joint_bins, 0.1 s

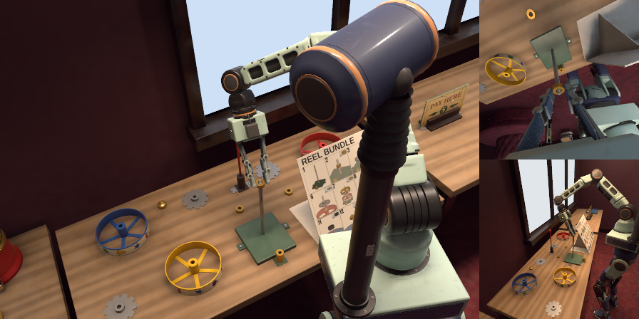R joints 1 46 53 94 -18 80 -135, 330 275 266, -46 -10 -88, 20 -98 0, 27. Torso joints 428. Base. Camera -551 376 1166, 73 -4 -68, -13 -99 -7

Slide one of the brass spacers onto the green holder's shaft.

126 133 125 130 125 122 129 0 128 128 128 128
